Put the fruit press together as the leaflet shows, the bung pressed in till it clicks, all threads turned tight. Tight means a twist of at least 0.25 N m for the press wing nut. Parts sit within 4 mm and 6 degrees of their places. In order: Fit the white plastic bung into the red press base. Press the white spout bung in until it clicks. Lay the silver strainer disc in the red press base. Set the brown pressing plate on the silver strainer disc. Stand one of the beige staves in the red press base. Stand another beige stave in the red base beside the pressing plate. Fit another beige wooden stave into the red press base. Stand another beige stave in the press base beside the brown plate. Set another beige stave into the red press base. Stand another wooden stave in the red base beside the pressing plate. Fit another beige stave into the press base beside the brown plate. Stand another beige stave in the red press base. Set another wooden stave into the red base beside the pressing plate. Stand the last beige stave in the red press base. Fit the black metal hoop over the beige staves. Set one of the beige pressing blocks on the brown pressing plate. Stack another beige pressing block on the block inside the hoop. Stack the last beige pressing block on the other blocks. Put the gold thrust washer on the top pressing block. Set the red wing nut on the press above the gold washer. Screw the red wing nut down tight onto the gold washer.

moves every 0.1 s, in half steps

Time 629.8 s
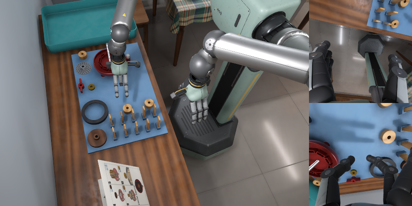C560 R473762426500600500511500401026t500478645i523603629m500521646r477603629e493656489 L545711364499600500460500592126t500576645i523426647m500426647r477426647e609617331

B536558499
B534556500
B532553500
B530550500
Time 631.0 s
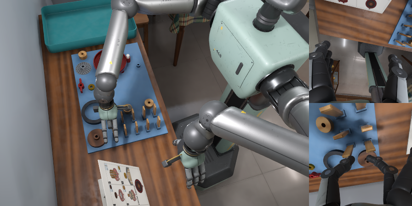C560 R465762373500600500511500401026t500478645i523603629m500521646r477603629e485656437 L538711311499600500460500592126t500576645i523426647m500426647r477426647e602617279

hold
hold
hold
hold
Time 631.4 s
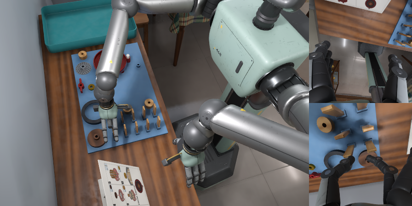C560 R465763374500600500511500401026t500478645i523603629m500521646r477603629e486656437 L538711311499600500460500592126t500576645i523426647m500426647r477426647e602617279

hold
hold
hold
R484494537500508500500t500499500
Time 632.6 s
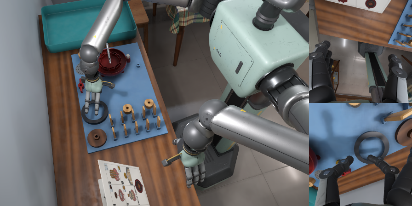C560 R446767411500600500480500402032t500474645i523603629m500524646r477603629e483658464 L538711311499600500460500592126t500576645i523426647m500426647r477426647e602617279

R453518595500522500500t500498500e503528549
R452520597499522502500m500501500e506532545
R452520597499522502500m500501500
R455518593500522500500t500499500m500501500
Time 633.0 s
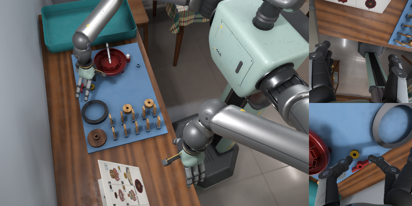C560 R435772432500600500464500407035t500473645i523603629m500525646r477603629e485664475 L538711311499600500460500592126t500576645i523426647m500426647r477426647e602617278

R455516593502522501500t500499500m500502500
R453516593501522502500t500499500
R453518593499522502500t500499500
R453518593500522500500t500498500m500501500
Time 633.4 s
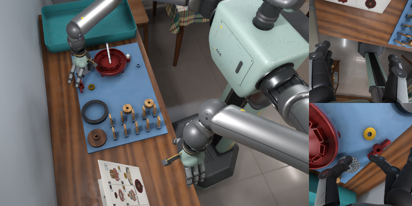C560 R424776452500600500449500414038t500472645i523603629m500527646r477603629e485669479 L538711311499600500460500592126t500576645i523426647m500426647r477426647e602617278

R455520593502522501500m500501500
R464526577502518501500m500501500
R473530561500514500500m500501500
R485520531499508502500e499548458
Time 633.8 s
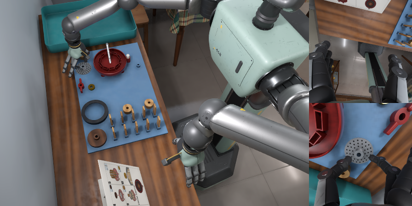C560 R415782469501600500437500422040t500470645i523603629m500528646r477603629e485679471 L538711311499600500460500592126t500576645i523426647m500426647r477426647e602617279

R497504510
hold
hold
hold
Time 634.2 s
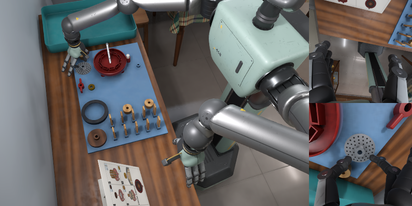C560 R415783470500600500436500423040t500470645i523603629m500528647r477603629e485681471 L538711311499600500460500592126t500576645i523426647m500426647r477426647e602617278

hold
R503496497
hold
R505496497
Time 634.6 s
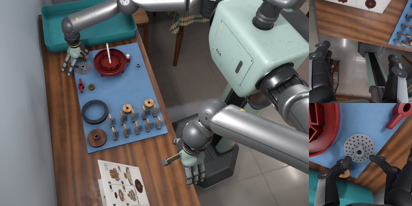C560 R414783470500600500436500423040t500470645i523603629m500528647r477603629e485681470 L538711311499600500460500592126t500576645i523426647m500426647r477426647e602617279

hold
hold
hold
R508512500
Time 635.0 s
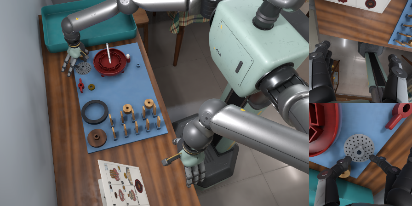C560 R414783470500600500436500423040t500470645i523603629m500528647r477603629e485681470 L538711311499600500460500592126t500576645i523426647m500426647r477426647e602617279

R511526499501498498500
R511534499
R507530498
R506518500
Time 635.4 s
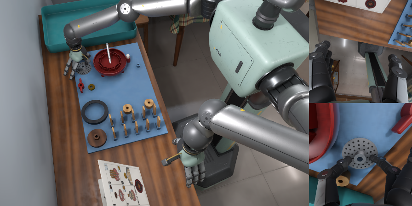C560 R415790470501600500437501422040t500470645i523603629m500528647r477603629e486687466 L538711311499600500460500592126t500576645i523426647m500426647r477426647e602617279

R506502500
hold
Rt500502500m500498500
Rt500506500m500495500
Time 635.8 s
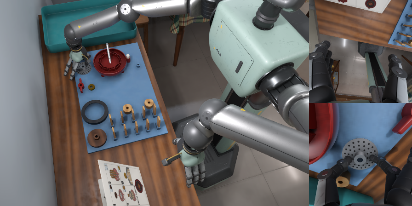C560 R415790470501600500437500422039t500471645i523603629m500527646r477603629e486687465 L538711311499600500460500592126t500576645i523426647m500426647r477426647e602617278

hold
Rt500506500m500495500
Rt500506500m500495500
Rt500506500m500495500
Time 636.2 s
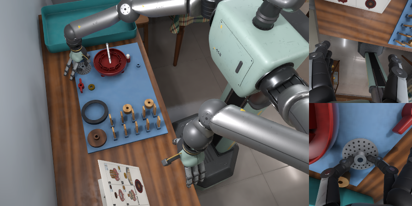C560 R415790470501600500437501422026t500478645i523603629m500521647r477603629e486687465 L538711311499600500460500592126t500576645i523426647m500426647r477426647e602617279

Rt500500499m500495500
Rt500502500m500499500
Rt500505498i500498502m500494498r500498502
Rt500507498i500494505m500492497r500494505
R506494500i500494505r500494505
R506476502t500507498i500494505r500494505
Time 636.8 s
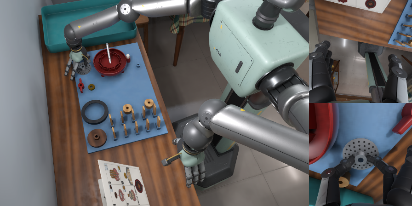C560 R415790469501600500437501422023t500479645i523598633m500520646r477598633e486687466 L538711311499600500460500592126t500576645i523426647m500426647r477426647e602617279

R504454501i500494505r500494505
R508428500t500506498i500493505r500493505
R515412500i500493505m500492497r500493505
R522404504
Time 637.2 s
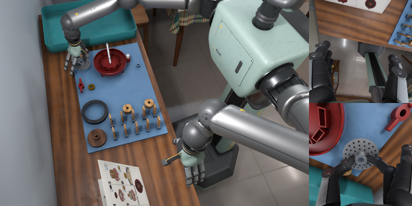C560 R416777470500600500437500422023t500480645i523591639m500520646r477591639e485676476 L538711311499600500460500592126t500576645i523426647m500426647r477426647e602617278

R532404505i500496502r500496502
R540408505e520438564
R548410505500498500500e527440566
R556414507i500496502r500496502
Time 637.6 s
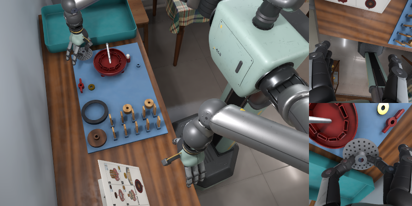C560 R424758471500600500438500422023t500480645i523587641m500520646r477587641e491661493 L538711311499600500460500592126t500576645i523426647m500426647r477426647e602617278

R560420508500498500500
R570428509e540464559
R578442509501496498500e544470558
R588456512e549486561
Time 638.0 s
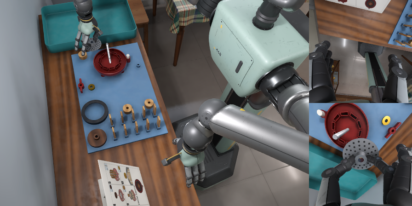C560 R438743473500600500439500421023t500480645i523583642m500520646r477583642e500654508 L538711312499600500460500592126t500576645i523426647m500426647r477426647e602617278

R590472513498498499500e552496560
R572496510498498499500e538504542
R548514505e521510522
R524516503501498498500e508504508
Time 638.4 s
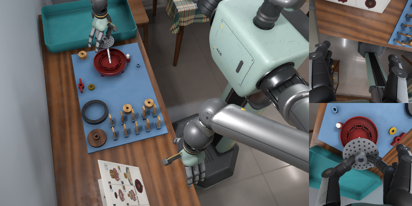C560 R453741476499600500440499420023t500480645i523583643m500520646r477583643e510655519 L538711312499600500460500592126t500576645i523426647m500426647r477426647e601617279

hold
hold
hold
R507502498
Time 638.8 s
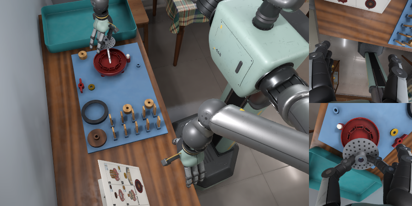C560 R454742476500600500441500419023t500480645i523583643m500520646r477583643e510655519 L538711311499600500460500592126t500576645i523426647m500426647r477426647e602617279

R507510498
R504512499
R502512501
R502522499
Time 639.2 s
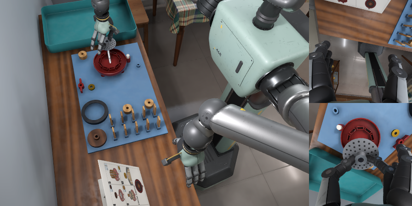C560 R454745476500600500441500419023t500480645i523583643m500520646r477583643e510656519 L538711312499600500460500592126t500576645i523426647m500426647r477426647e602617279

R504532499501500504500
R506534500504500514500
R507532498508500525500
R507532498510498532500
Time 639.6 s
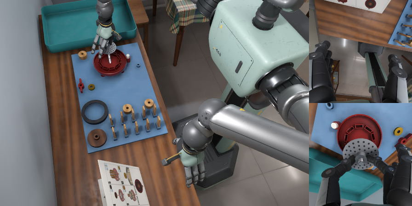C560 R454753476491600503441497419022t500480645i523583643m500520646r477583643e512659521 L538711312499600500460500592126t500576645i523426647m500426647r477426647e602617279

R509532498511498534500
R509532498511498534500
R507534496511498534500e513526512
R507542498512496532500e506530508
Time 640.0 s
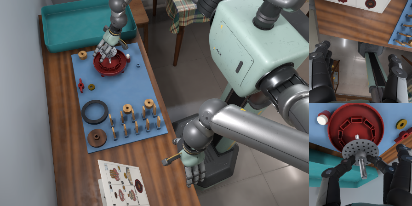C560 R455761476466593511444489418022t500480645i523583643m500520646r477583643e515664525 L538711311499600500460500592126t500576645i523426647m500426647r477426647e602617279

R507554498511496528500e499534502
R504568499505498518500e492528492
R504578499
R502566499
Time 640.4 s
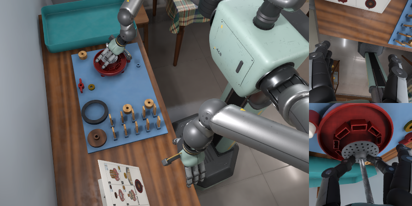C560 R455775475453587515447486416022t500480644i523583643m500520646r477583643e514670523 L538711311499600500460500592126t500576645i523426647m500426647r477426647e601617279

R502546501
R502522499
hold
hold
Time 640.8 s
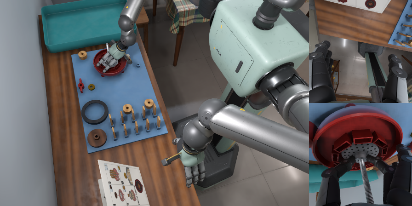C560 R455781475453587514448486416022t500481644i523583643m500520646r477583643e512671522 L538711311499600500460500592126t500576645i523426647m500426647r477426647e601617279

hold
R502498501t500503499m500493498
Rt500501500m500498500
Rt500499500m500501500
hold
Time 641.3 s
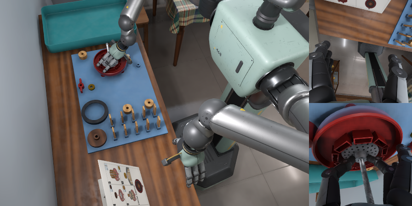C560 R455781475453587514448486416024t500480645i523583643m500521647r477583643e512671522 L538711311499600500460500592126t500576645i523426647m500426647r477426647e601617279

Rt500499500m500501500
Rt500498500
Rt500495500i500506496m500504500r500506496
Rt500494500i500512492m500505500r500512492
Rt500495500i500515490m500504500r500515490
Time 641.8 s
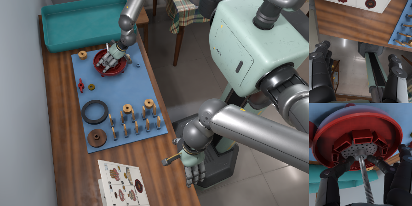C560 R455781475453587514448486416030t500476645i523588639m500524646r477588639e512671522 L538711311499600500460500592126t500576645i523426647m500426647r477426647e601617279

Ri500513491r500513491
R504494499t500498500i500508494r500508494
R514478496
R523458492i500502498r500502498
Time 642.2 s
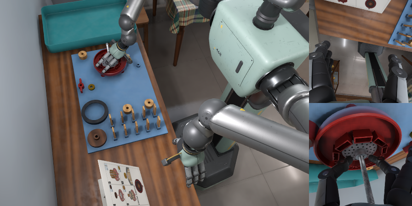C560 R456780475453587514448486416036t500473645i523601631m500526647r477601631e513671523 L538711311499600500460500592126t500576645i523426647m500426647r477426647e601617279

R525434490
R523418492i500501499r500501499
R516412496
R506412500
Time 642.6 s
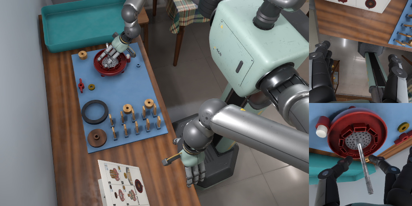C560 R460764474453587514448485416036t500473645i523602629m500526647r477602629e518668527 L538711311499600500460500592126t500576645i523426647m500426647r477426647e601617279

R502412499
R502418494501498498500
R498440470499492496500
R493466444500484494500
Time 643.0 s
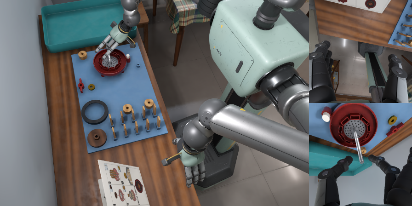C560 R460747471454588512450485415036t500473645i523602629m500526647r477602629e519665528 L538711312499600500460500592126t500576645i523426647m500426647r477426647e601617279

R489498420499478489500
R487518405497474487500
R488528401497472487500e433486436
R490528402499472489500t500499500m500501500
